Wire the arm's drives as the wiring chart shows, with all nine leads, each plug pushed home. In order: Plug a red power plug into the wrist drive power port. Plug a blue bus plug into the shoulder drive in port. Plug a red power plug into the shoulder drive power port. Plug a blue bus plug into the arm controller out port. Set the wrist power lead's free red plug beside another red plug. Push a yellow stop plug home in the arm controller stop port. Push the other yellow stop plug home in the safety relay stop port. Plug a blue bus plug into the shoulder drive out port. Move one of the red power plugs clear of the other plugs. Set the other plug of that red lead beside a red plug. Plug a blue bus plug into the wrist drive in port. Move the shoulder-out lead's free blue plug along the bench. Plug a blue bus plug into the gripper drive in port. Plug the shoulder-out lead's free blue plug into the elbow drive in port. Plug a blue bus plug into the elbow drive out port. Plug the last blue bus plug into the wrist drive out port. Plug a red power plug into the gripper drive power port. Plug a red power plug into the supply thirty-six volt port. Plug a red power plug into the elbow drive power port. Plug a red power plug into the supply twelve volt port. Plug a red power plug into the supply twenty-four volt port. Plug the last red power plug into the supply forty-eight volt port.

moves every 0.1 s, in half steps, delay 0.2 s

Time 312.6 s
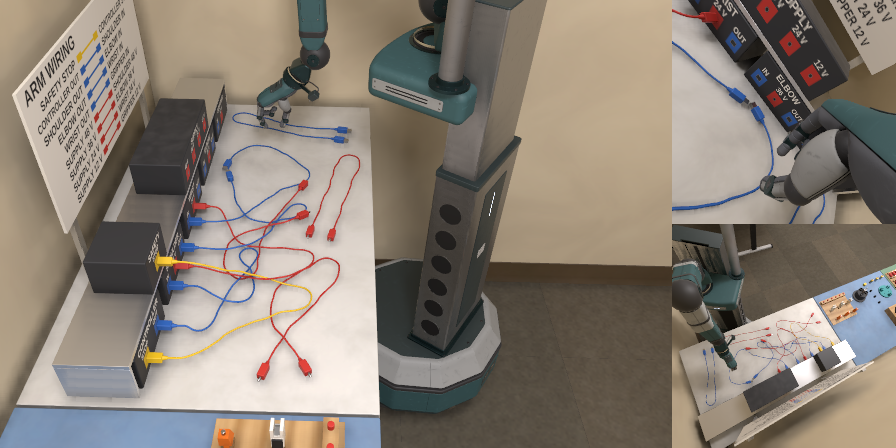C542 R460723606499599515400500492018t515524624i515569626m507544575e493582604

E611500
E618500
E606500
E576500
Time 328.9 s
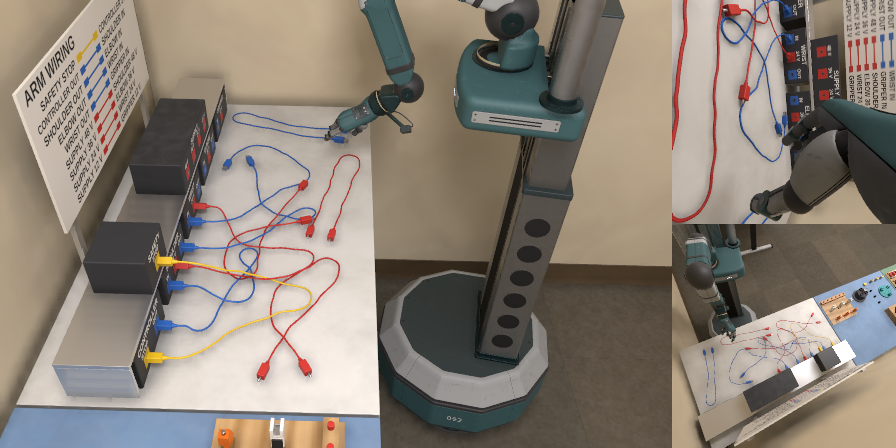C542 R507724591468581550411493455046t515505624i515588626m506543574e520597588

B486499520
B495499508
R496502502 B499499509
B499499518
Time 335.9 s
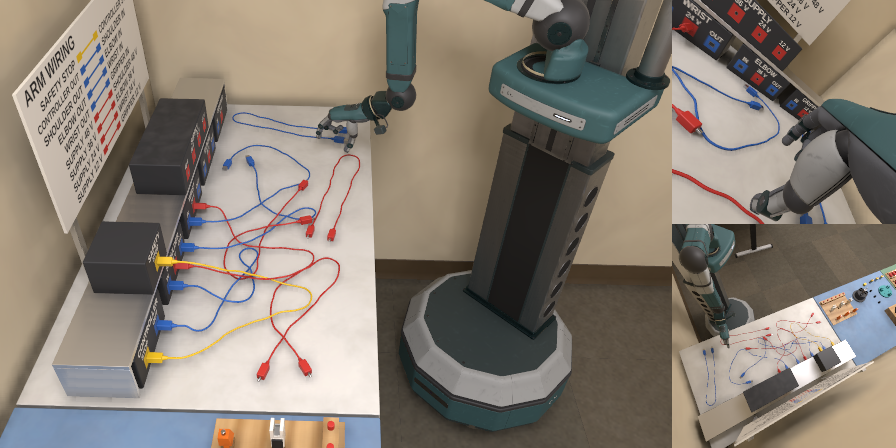C542 R500731599471595507411470535046t515505624i515588626m506543574e545601588

R526506608488534508500
R526504600488532508500
R523504585491526506500
R517502565495520505500
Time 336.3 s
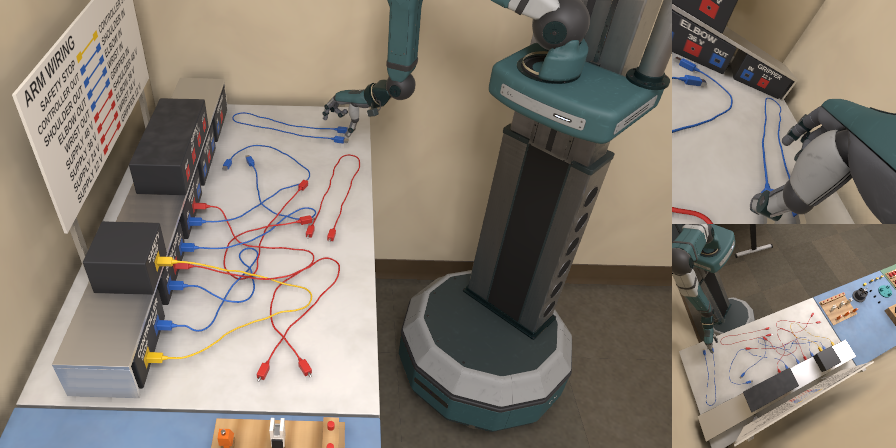C542 R504732622467594506425470559046t515505624i515588626m506543574e550603602

R511502537
R505500515500504500500
hold
hold
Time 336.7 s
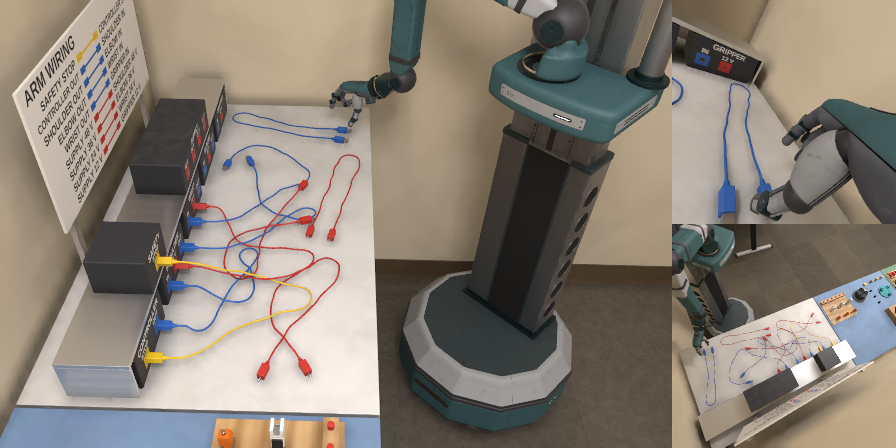C542 R507732636465593506436471571046t515505624i515588626m506543574e554605609

hold
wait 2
R502500498
hold
hold
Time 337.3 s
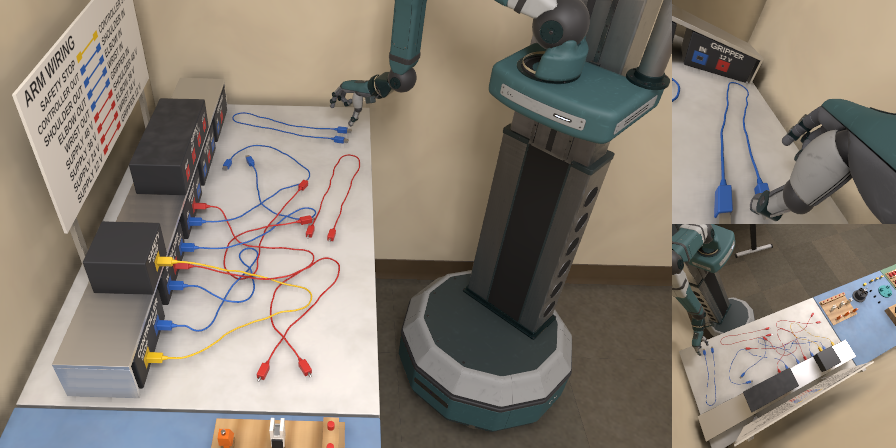C542 R507732636465594506436471571046t515505624i515588626m506543574e555605609

hold
R492520509
R485540515
R487554514
R493552505
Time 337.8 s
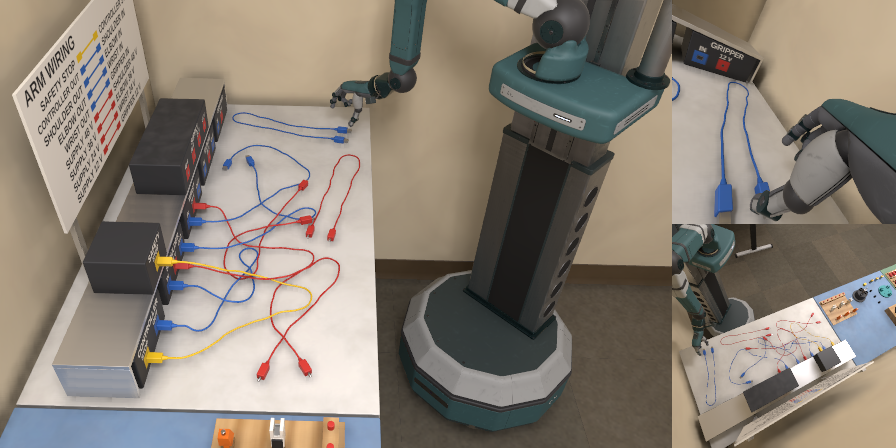C542 R507734637465594506436471571046t515505624i515588626m506543574e554606610

R494536482500496502500
R490518461500492502500
R484508450500490500500
R478502448500488500500
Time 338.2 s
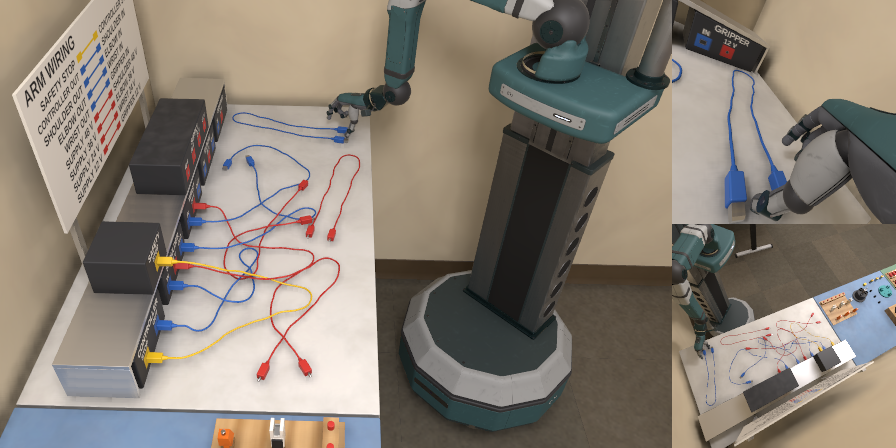C542 R504744637465593506436471571046t515505624i515588626m506543574e552616610

R472500449500488500500
R467500452500488500500
R461500455500488500500
R456500458500488500500
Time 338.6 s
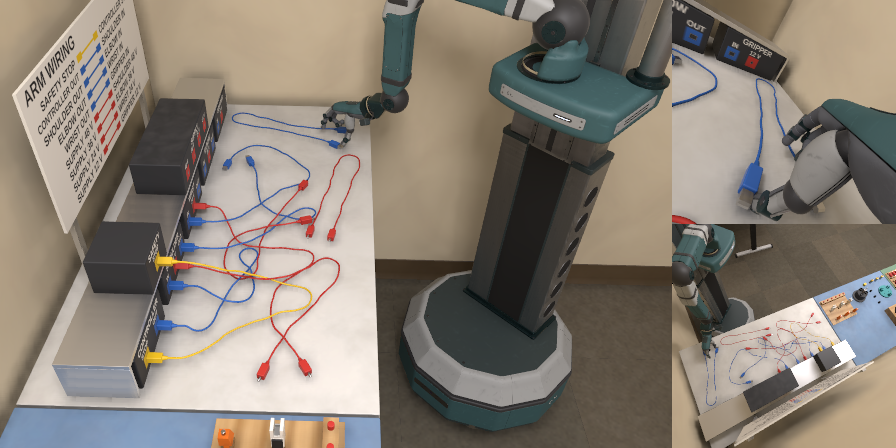C542 R500745626465593503430471565046t515505624i515588626m506543574e548617605

R453500463500490500500
R453498470500490502500t500501500
R466486478
R480474488500496500500
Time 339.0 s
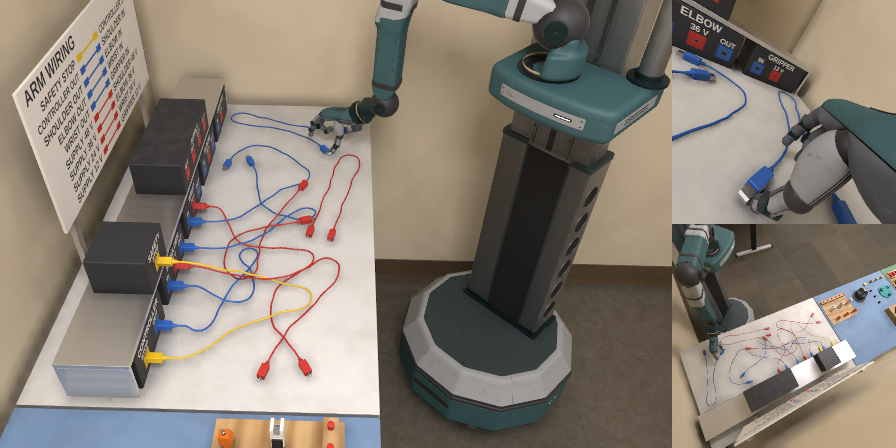C542 R491745618465594500425471559045t515505624i515588626m506543574e544617599

R491478494
R498492498
hold
hold
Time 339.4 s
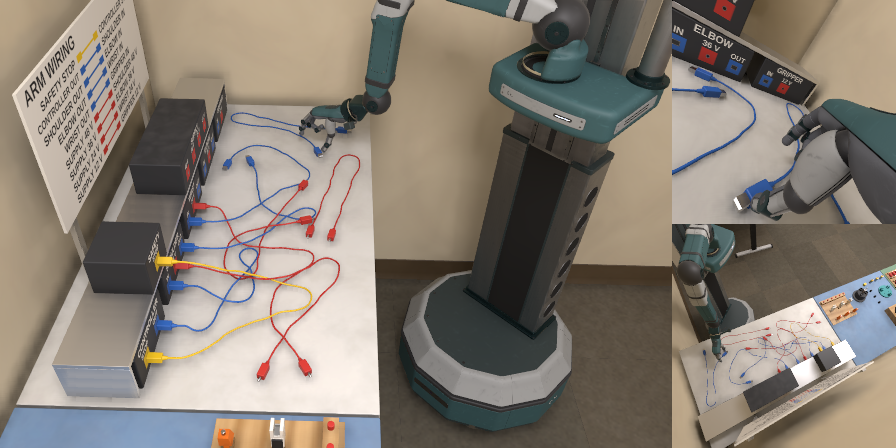C542 R486741615464593499423471556045t515506624i515588626m506543574e544614596

R500494498514488491500t500505500i500495500
R503490495530474484500t500511500i500489500
R506486493537468479500t500511500i500489500
R507488495535468479500t500510500i500489500
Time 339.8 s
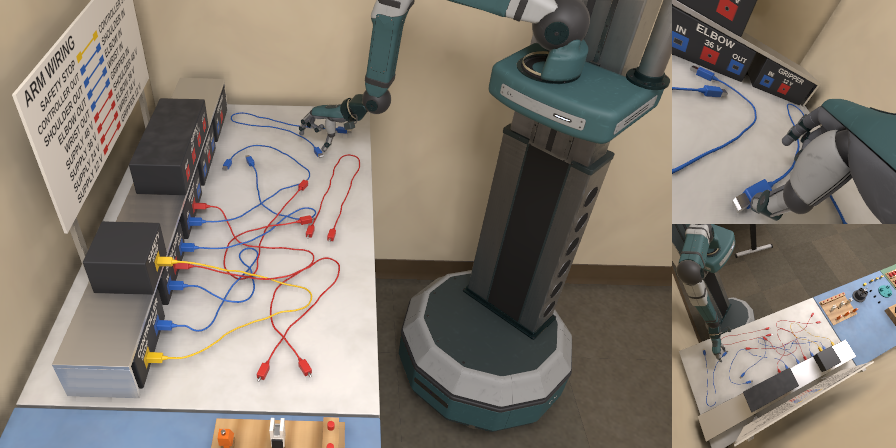C542 R486741615467594501420471553044t515507624i515587626m506543574e544614595

R505488495535468479500t500509500i500494500
R506488493535466479500t500507500i500494500
R506488493535466479500t500502499i500494499
R508490493535466481500t501515496i502479495m500500497
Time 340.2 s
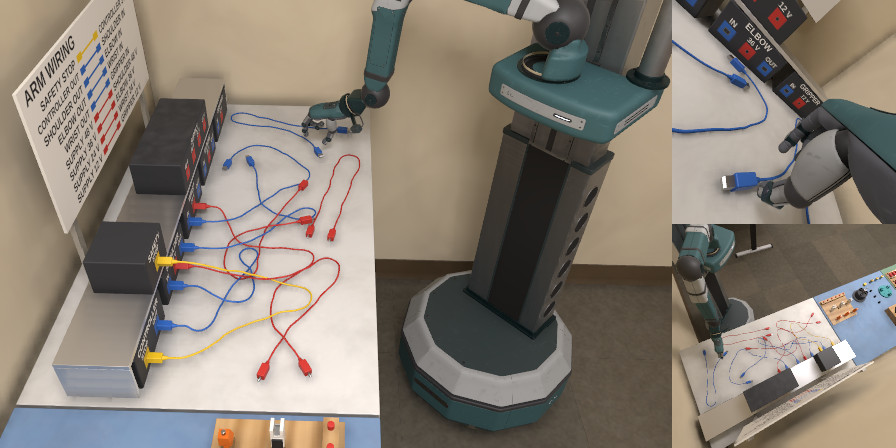C542 R488738614478595520407473524024t515519625i515574626m506543574e544609593

R508490493535466481500t501506499i501493499m500500499
R508490493535466481500t501517496i502485496m500500498
R508490493535464481500t499494502i498511502m500500502
R507490495532468482500i498510502
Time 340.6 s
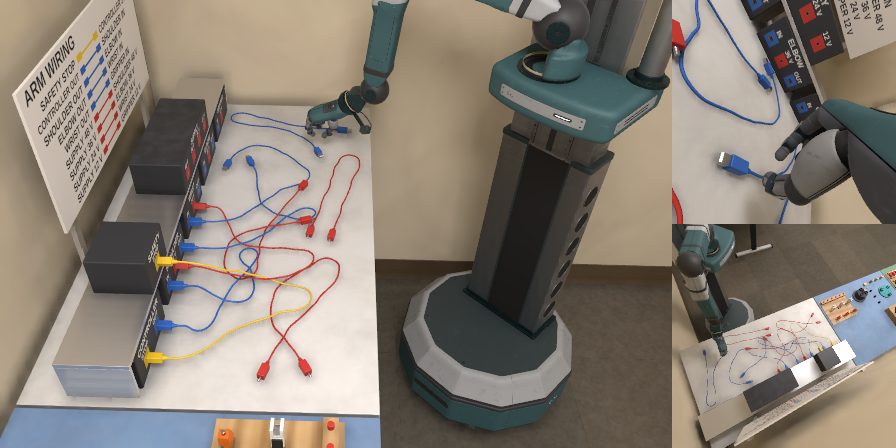C542 R490736614484590540401485494006t516530622i517559623m506543572e545605591

R505494497519480490500
Rt500495501
hold
R500500500500500500500i500501500
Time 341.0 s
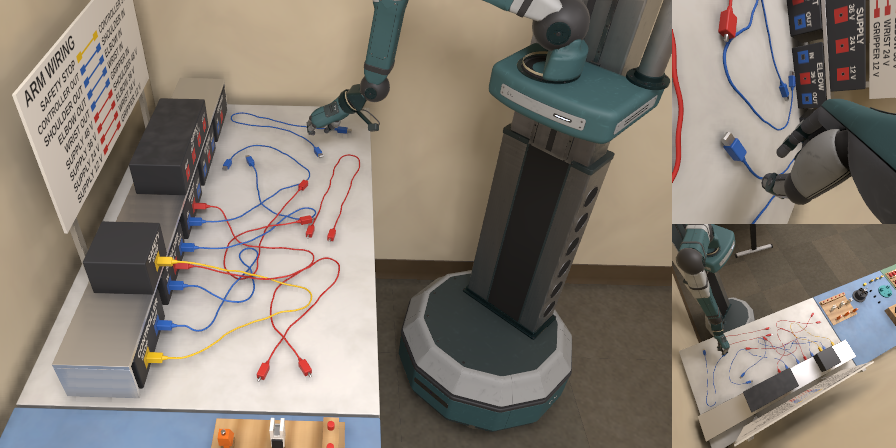C542 R491734613483582555405500470015t515526624i515568625m506543574e545602590

hold
R498502500498502500500
R494518499488508498500
R488536498478516495500
R486548497477518495500
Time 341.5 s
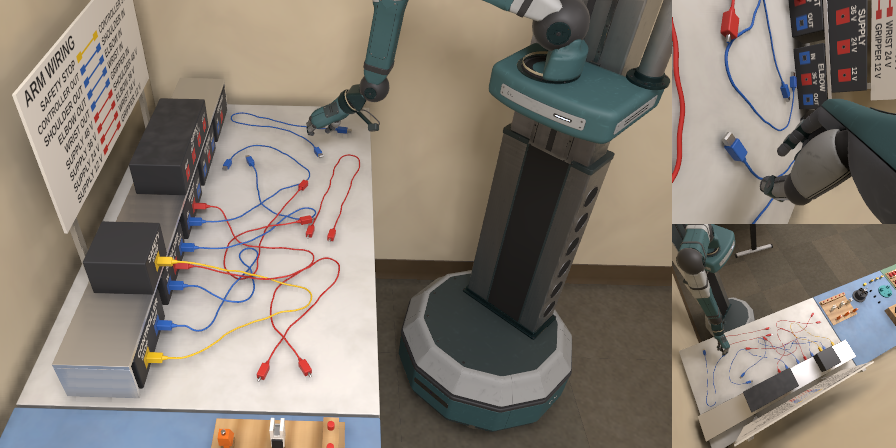C542 R491734613484582554404500471017t515524624i515569625m506543574e545603589

R488550498480516496500
R495544497488510498500
R498534498
R500520498
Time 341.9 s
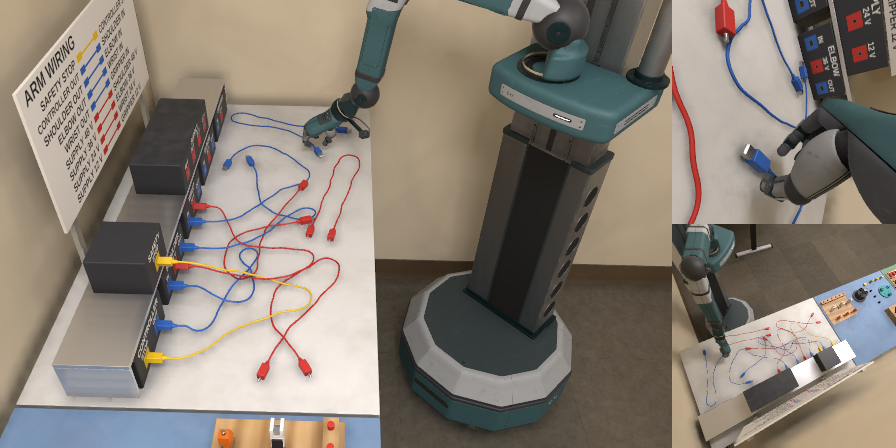C542 R489745612493590543401500483017t515524624i515569625m506543574e543609590

hold
hold
Rt500506500i500496500
hold
Ri500495500
